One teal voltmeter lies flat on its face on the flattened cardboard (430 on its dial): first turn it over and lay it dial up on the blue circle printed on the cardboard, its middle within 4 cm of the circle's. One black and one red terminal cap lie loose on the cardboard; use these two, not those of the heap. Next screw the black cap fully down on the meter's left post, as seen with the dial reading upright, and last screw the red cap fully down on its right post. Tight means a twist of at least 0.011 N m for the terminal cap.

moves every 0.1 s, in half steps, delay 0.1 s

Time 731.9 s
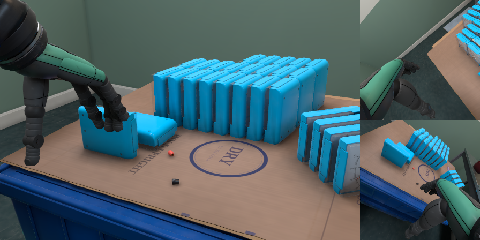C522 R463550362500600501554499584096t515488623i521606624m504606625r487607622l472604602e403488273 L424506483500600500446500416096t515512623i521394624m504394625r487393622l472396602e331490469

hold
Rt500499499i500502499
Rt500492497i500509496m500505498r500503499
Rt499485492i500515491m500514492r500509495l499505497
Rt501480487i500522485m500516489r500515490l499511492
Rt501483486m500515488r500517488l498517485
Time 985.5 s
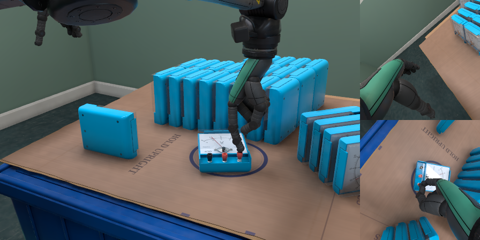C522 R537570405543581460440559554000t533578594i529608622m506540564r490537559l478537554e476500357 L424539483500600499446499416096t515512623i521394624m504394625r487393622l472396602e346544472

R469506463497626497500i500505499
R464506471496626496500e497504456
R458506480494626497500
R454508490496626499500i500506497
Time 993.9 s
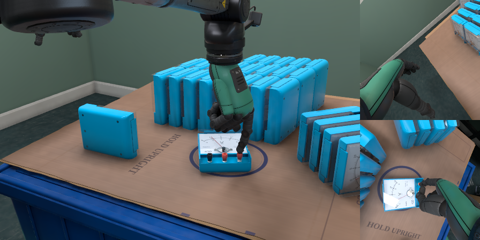C522 R515570417463580547551560438000t533578594i529611621m506540564r490537559l478537554e474498341 L424538482500600499446499416096t515512623i521394624m504394625r487393622l472396602e346544472

R536510526500626503500
R539510517500618503500
R527510509500576503500
R511510503503532503500
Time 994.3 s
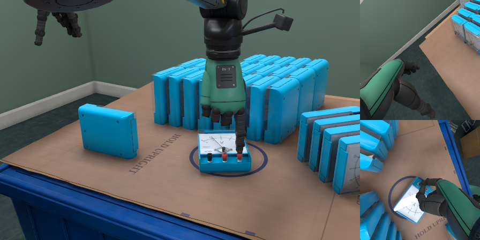C522 R524570423509581558489559420000t533578594i530611621m506540564r490537559l478537554e474494350 L424538483500600499446499416096t515512623i521394624m504394625r487393622l472396602e346544472

Ri499502499
hold
hold
R500506497i498503498
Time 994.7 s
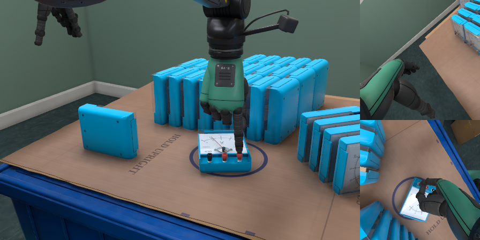C522 R524570423512581558484559421000t533578594i530611621m506540564r490537559l478537554e474494351 L424538482500600499446499416096t515512623i521394624m504394625r487393622l472396602e346544472

R501500496i498502498
R500494497i498502499
R496486496503492500500i499501499
R483484492503452500500i500499501
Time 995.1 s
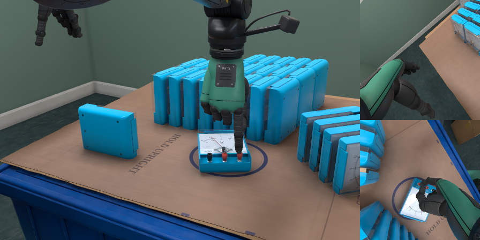C522 R524569423512580559484560422000t533578594i528613620m506540564r490537559l478537554e474494349 L424539483500600499446499416096t515512623i521394624m504394625r487393622l472396602e346544472

R470488485501408501500i501498501
R467494477501382501500e498522459
R468498470500376500500e498524462
R475500465500376500500i500499501e495522465
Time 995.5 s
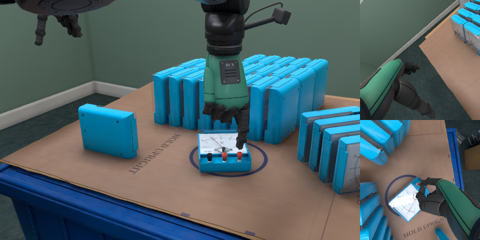C522 R517567419474580555534561428000t533578594i529611621m506540564r490537559l478537554e473498341 L424538483500600499446499416096t515512623i521394624m504394625r487393622l472396602e346544472

R482500461501376501500
R493500458501376501500
R502500458500376500500
R512500459500376500500
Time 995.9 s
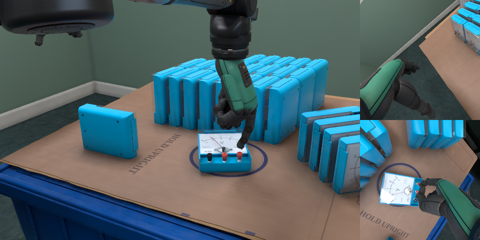C522 R514567409441580515577560481000t533578594i529610622m506540564r490537559l478537554e473500337 L424539483500600499446499416096t515512623i521394624m504394625r487393622l472396602e346544472

R517502461500376500500
R527502468501376501500
R533500474501376501500
R539500482501376501500
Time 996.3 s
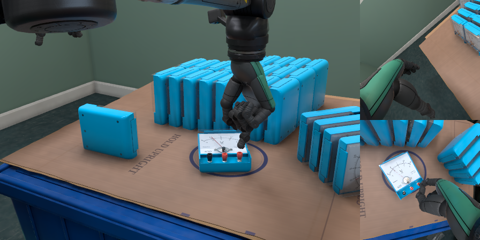C522 R518568400451580465564560547000t533578594i529610622m506540564r490537559l478537554e474499342 L424538483500600499446499416096t515512623i521394624m504394625r487393622l472396602e346544472

R541500492501376501500
R542502502500376500500
R541502509501376499500
R537500519503376500500
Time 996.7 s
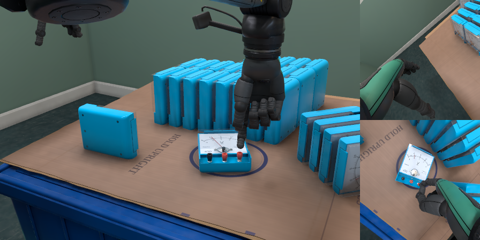C522 R529568398496580440505561579000t533578594i529610622m506540564r490537559l478537554e475498351 L424539483500600499446499416096t515512623i521394624m504394625r487393622l472396602e346544472

R533500526501374501500
R526500533501374501500
R518502539501376501500
R508500541501376501500
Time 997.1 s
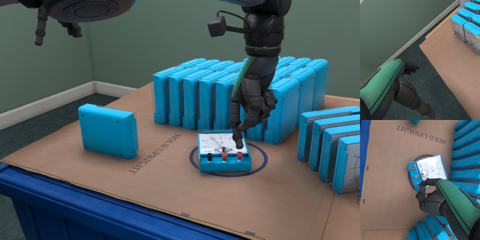C522 R537568404544580459441560555000t533578594i529610622m506540564r490537559l478537554e476499357 L424539483500600499446499416096t515512623i521394624m504394625r487393622l472396602e346544472

R501500542501376501500
R490500540501376501500e500510486
R483500539501376501500e499508480
R474500533501376501500
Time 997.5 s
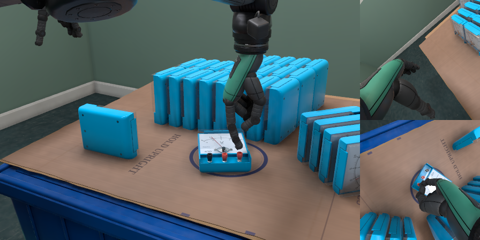C522 R537568415559580507420560490000t533578594i529610622m506540564r490537559l478537554e476500355 L424539483500600499446499416096t515512623i521394624m504394625r487393622l472396602e346544472

R471498528501386501500
R479500516500426500500
R492500506500470500500
hold
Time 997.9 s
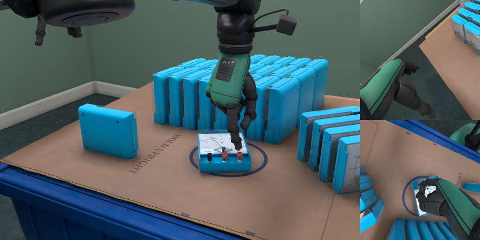C522 R531568421542580542444560443000t533578594i529610622m506540564r490537559l478537554e476500352 L424538483500600499446499416096t515512623i521394624m504394625r487393622l472396602e346544472

hold
R501508501
R506516500501508499500
R517516491501548499500
